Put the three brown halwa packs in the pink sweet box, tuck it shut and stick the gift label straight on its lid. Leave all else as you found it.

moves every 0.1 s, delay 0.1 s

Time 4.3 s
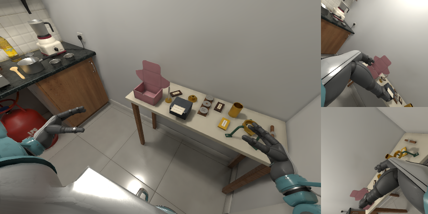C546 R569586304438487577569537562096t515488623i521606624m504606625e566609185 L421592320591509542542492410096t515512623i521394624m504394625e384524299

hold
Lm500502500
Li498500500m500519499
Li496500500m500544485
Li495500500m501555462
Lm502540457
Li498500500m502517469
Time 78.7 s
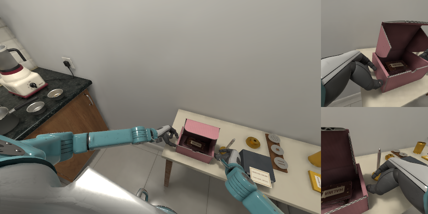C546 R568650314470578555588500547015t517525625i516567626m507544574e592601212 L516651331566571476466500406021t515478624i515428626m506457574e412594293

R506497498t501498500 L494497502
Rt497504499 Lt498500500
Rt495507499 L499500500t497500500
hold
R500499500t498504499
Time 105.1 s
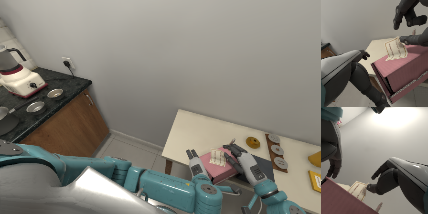C546 R563621304473559576480419555010t515528625i515563625m507543574e582604185 L541644291537592513532500405096t515536606i521370607m504370608e461607278

hold
L500500500
hold
hold
hold
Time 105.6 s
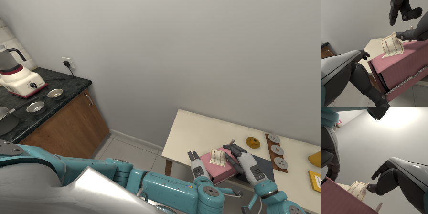C546 R563621304473559576480419555009t515529624i515563625m507543574e582604185 L542646291537592512532500405096t515536606i521370607m504370608e462607276

L501502502t500496505i500505505m500505505
Rt499500501 L502505503
Rt499499501 L503505503t500496504i500505504
L503504503t500497503i500506505m500505504
L502503502t500497502i500506504m500505504
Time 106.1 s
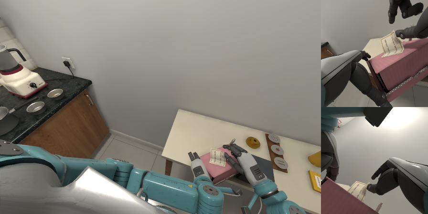C546 R563621304473559576480419555010t515529624i515563625m507543574e582604185 L543648292537592512532500405096t515532611i521375611m504374612e462607276

Lt500499500i500506504m500505504
L500501501t500501498i500506504m500505504
Lm500505503
Rt500501500 Li500504503m500505503
Li500504503m500505503
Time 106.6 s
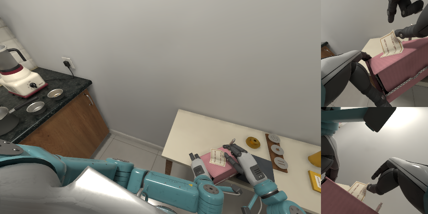C546 R563621304473559576480419555010t515528625i515563625m507543574e582604185 L543649292537592512532500405096t515534609i521384618m504382619e462607277

Li500505503m500505503
Li500501500m500505503
Lm500505503
Rt501500499 Lm500504503
Lm501500500
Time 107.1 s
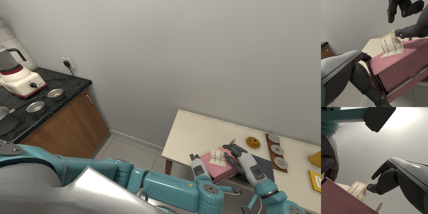C546 R563621304473559576480419555009t515529625i515563625m507543574e582604185 L543648293537592512532500405096t515534609i521386619m504389623e462607277

Lt500496503i500503501m500501499
Lt500494504i500504502m500502499
Lt500495503m500502500
hold
Lt500497502m500502501
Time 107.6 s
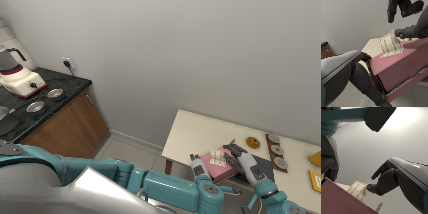C546 R563621304473559576480419555009t516529624i515563625m507543574e582604185 L543648292537592512532500405096t515532610i521387620m504390623e462607277

Rt500500501
hold
Rt499500501
hold
hold
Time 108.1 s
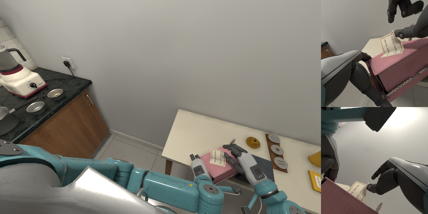C546 R563621304473559576480419555010t515529625i515563625m507543574e582604185 L543648292537592512532500405096t515532611i521387620m504390623e462607277

R500500501 L499501501
R496501504500499500500 L496501504
R492501507500498500500t500500499 L492501508
R490501509500497500500 L490501510500501500500
R490501509500497500500 L489501511i500503501m500503500e488499511
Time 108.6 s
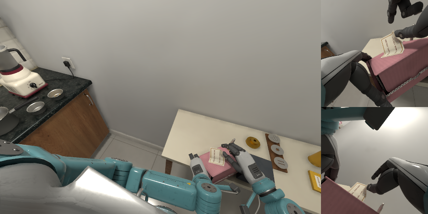C546 R561622305472559576479419555009t515529625i515563625m507543574e582605186 L542648294537592512532500405096t515532611i521388620m504390623e460607277

R490501509 L489501511
R490502509500498500500 L489501511501501500500
R490501509500497500500 L489501510
R491501508500497500500t501500500 L490501509
R495501505 L494501506
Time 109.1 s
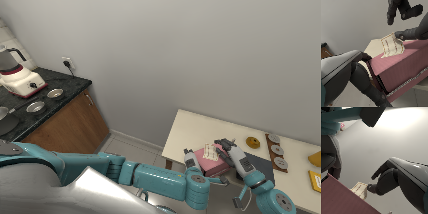C546 R556622310468559574477419554009t515529624i515563625m507543574e582606192 L536648299538592512530500405096t516532610i522389620m504391623e454606282

R498500502
L499501500500500501500
R500500500
L500501501
R500500501 L499501502500501500500
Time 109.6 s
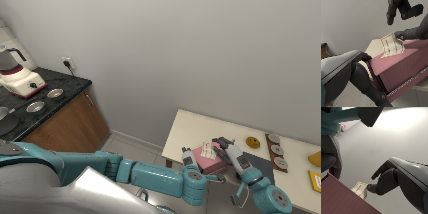C546 R554622311467559574476419553009t515529624i515563625m507543574e582606194 L535648300537592511530500404096t516532610i522389620m504391623e452606283

R498500504500499500500t500500501 L495501511500505500500
R496500508 L491502521501510500500
R495500510499498500500 L488502527501512500500
R495500510499498500500 L488501527500513500500t498497502i499501501m500502501e474488525
R496500510500498500500 L490501525500513500500e476486524
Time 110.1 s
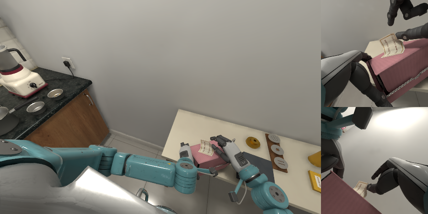C546 R553622314466559573475419553009t515529625i515563625m507543574e583606197 L532648307539592507518500402096t516533610i522389620m504391623e445604288

R495500510500498500500 L492501523501512500500
R495499510500498500500 L493501521501512500500
R495499510500498500500t499499499 L494501520500513500500m500501500
R495500509500497500500 L494501520500513500500
R495500509500497500500 L494501520500513500500
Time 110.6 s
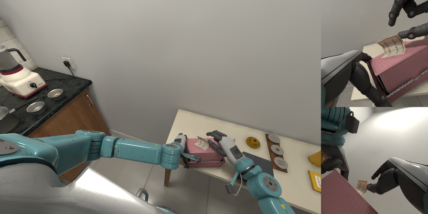C546 R550622319464559572473419553009t516529625i515563625m507543574e583606203 L528648317539592499498500400096t515533610i521388621m504392624e435597299

R495500509500497500500t499499500 L495501520500513500500
R495500510500497500500 L495501519501513500500t500497501
R495500510500497500500 L496502518501513500500
R495500509500497500500 L498502517500513500500e494483515
R495500509500497500500 L499501517500513500500
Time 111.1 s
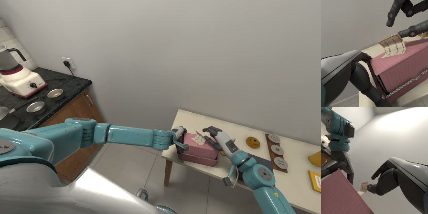C546 R547622324459559570470419551010t514528624i515563625m507543574e583606210 L525648328537592489472500404096t516533609i521388621m505391624e428590306

R494500509500497500500 L498501516500513500500t498497503
R494500510500497500500t501500500 L498502516500513500500
R495500509500497500500 L498501516501512499500
R497500506 L499501511501508499500t498497502i500503501m500503501
R499500502499499500500t500501500 L500501504500503500500
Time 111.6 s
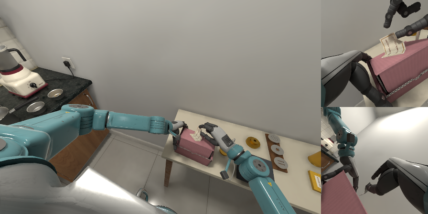C546 R544622329455558568468419549010t515528624i515563625m507543574e582606217 L524648336534592481451500413096t516531612i521388621m504391624e427581313

Li500504501
hold
hold
hold
hold
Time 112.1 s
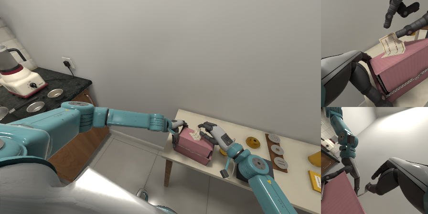C546 R543622329455559567467419549009t515529624i515563625m507543574e582605217 L524648337533592480449500414096t516530613i521389621m504391624e427580314

Rt500500501
hold
hold
hold
hold
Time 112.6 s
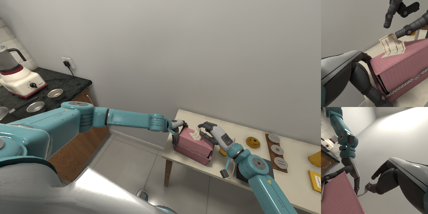C546 R543622329455559567467419549010t515529625i515563625m507543574e582605217 L524648337533592480449500414096t516530613i521389621m504391624e427580314

R508501501501495500500
R515503502502491501500
R518505501501489501500t500500499
R515507499501489501500
R514509498501489501500
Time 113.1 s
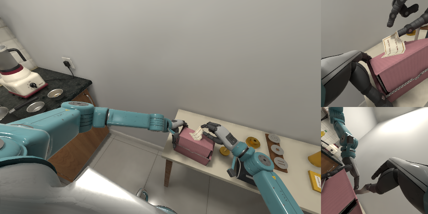C546 R548623330447558563463418544009t515529625i515563625m507543574e584603222 L524648337533592480449500414096t516530613i521389621m504391624e427580314

R512509498501490501500 Li501503502m500504501
R508506498500494501500
R503502499
Rt499501500
hold
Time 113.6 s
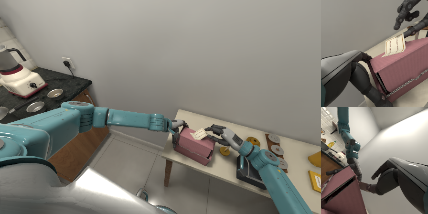C546 R552627328438556556459417538010t516528624i515563625m507543574e585600228 L524648337533592480449500414096t516530613i522388621m505392624e427580314

hold
R498502501
R495504501
R493505501t499501500
R493506501
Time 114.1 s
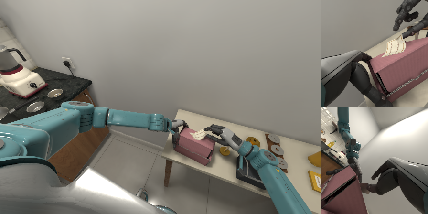C546 R552627329438556556459417538010t515528625i515563625m507543574e584601229 L524648337533592480449500414096t516530613i522388621m505392624e427580314

hold
R498501501
Rt501499500
hold
R500500500500499500500
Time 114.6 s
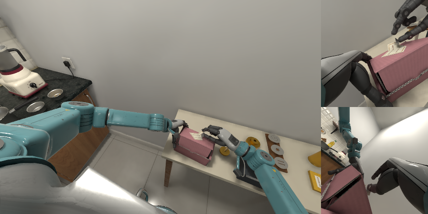C546 R550629329438556555459417538009t514530624i515563625m507543574e583601229 L524648337533592480449500414096t516530613i522388621m505392624e427580314

R502499500500495499500
R503498500500491499500
R504497501499490499500t501499500 Li500505502
R504496501499489499500
R504496500499489498500
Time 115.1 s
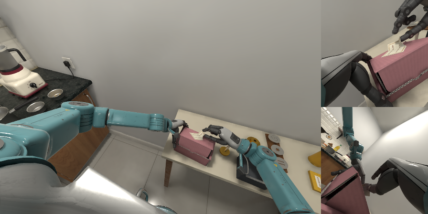C546 R550628329434557550455418534010t515528625i515563625m507543574e584598235 L524648337533592480449500414096t516530613i522388621m505392624e427580314

R504497501499489498500
R502498501499493499500
hold
hold
hold
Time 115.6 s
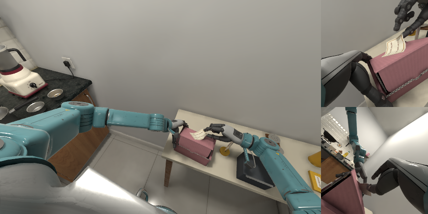C546 R552627329429559538448419528010t515528624i515563625m507543574e585591244 L524648337533592480449500414096t516530613i522388621m505392624e427580314

hold
R501501500i500497500
R502502499i501496500
hold
R501502499i501496500
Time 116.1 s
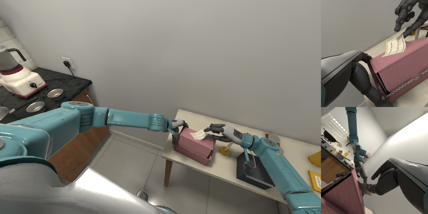C546 R552627328429559538448419528009t515528624i516561625m507543574e585591244 L524648337533592480449500414096t516530613i522388621m505392624e427580314

R501502499i500496500
R501502500i500496500
R501502500i500496500
R501502500i501496500
R501501500i501496500
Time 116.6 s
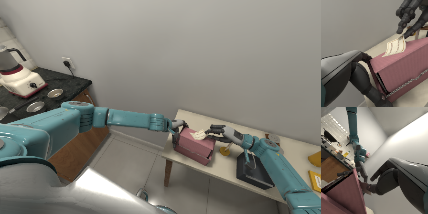C546 R553628328429559538448419528006t515528624i516556625m507544574e585591245 L524648337533592480449500414096t516530613i522388621m505392624e427580314

Rt500505499i500497499
Rt500512497i501492496m500500497
Rt501517495i502487493
Rt501515495i502489494m500500497
Rt502513496i502489495m500500497
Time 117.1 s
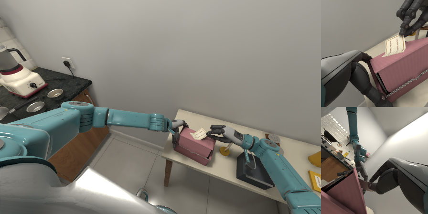C546 R553628328429559538448419528000t515535623i517547623m507544572e585591245 L524648337533592480449500414096t516530613i522388621m505392624e427580314

Rm500500497
Rm500500497
Rt502513496i502488495m500500497
Rm500500497
Ri502487495m500500497 Lt499499500i499504501m500502500
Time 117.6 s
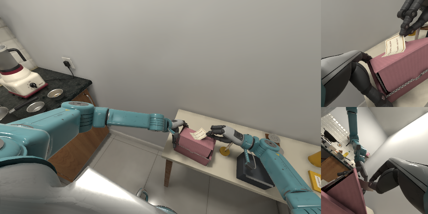C546 R553628328429559538448419528000t515537623i518547623m507544567e585591245 L524648337533592480448500414096t516530613i522388621m505392624e427580314

Rt502514495m500500497 Lt499500500i500501500m500501500
Ri502486494m500501498 Lt500501500i500499500m500499500
Lt500502498i500498499m500499499
Lt500502498i500498499m500498499
Rt502516495i501486493m500501499 Lt500502497i500498498m500498498
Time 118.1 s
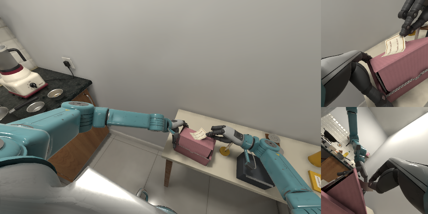C546 R553628328429559538448419528000t515537623i519546624m507544563e585591245 L524648337533592480448500414096t516532612i522386620m505390624e427580314

Lt500503496i500493495m500493495
Lt499503496i499487489m500482487
Lt499503496i499486489m500485489
Lm500489491
Lt499501499i500496497m499495496
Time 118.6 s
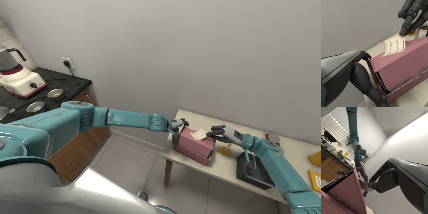C546 R553628328429559538448419528000t514537624i518546624m507545562e585591245 L524649337533592480448500414096t516537605i521374610m505375612e427580314

hold
Rt504516494
hold
Lt499500500
hold
L499499500t500500501
L496492502
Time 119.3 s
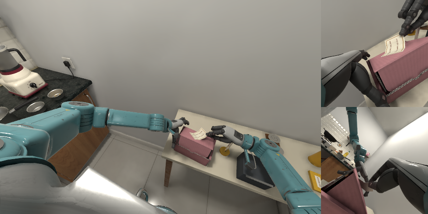C546 R553628328429559538448419528000t514537624i518546624m507545562e585591245 L524649337533592480448500414096t515537605i521370607m504370609e427580314

L492483505t500499501
L489478506499499497500t500499500
L486477506497499495500
L483474506495497491500
L481472507493496487500
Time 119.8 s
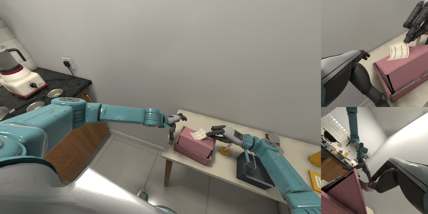C546 R553628328429559538448419528000t514537624i518546624m507545562e585591245 L519640338537590478449500414096t515536606i521370607m504370609e420576315

L479473506492495485500e468483495
L480474506492495486500
L488483503494497491500
hold
L500500500
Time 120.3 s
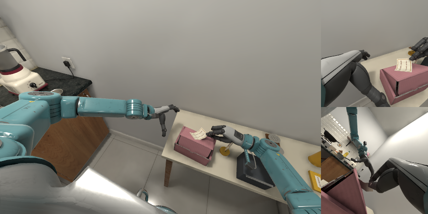C546 R553628328429559538448419528000t514537624i518546624m507545562e585591245 L511626341557577472456500410096t515536606i521370607m504370609e406568312

hold
Rt505516494
Lt501498503i499503503m500507503
Lt503492508i497510509m500539507
Lt500484513i495514512m501572490
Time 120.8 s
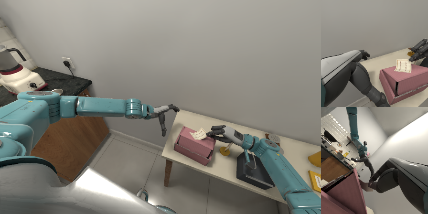C546 R553628328429559538448419528000t515537624i518546624m507545562e585591245 L511626341558577472456500410096t515536606i521370607m504370609e406568312

Lt499481513i495520513m502572466
Lt499484509i497516508m502544460
hold
Rt504515494i502487493 Lm501504491
Rt505515494i502488494 Li500501501
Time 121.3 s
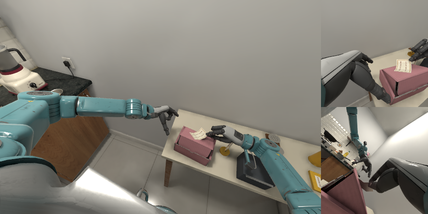C546 R553628328429559538448419528000t515537624i518546624m507545562e585591245 L511626341558577472456500410075t515514622i515393623m506455576e406568312

Ri502487494 Lt500494502i500505502
Rt505514494i502488494 L503500500t500489501i500514502
Rt505515495i503486494 L508500500t500484501i500517501
Rt505515495i503487494 L511499500i500513500
L512499500t500489500i500510500
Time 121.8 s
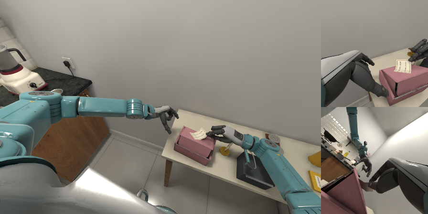C546 R553628328429559538448419528000t515537623i517546624m507545562e585591245 L512626341558577472456500410054t515501625i515408626m506456575e407569312

L511499500t500489500
L511500501t500494500i500505500
L511500501t500496500i500505500
L511499500t500501500i500501500
L511499500t500496500i500504500m500500499
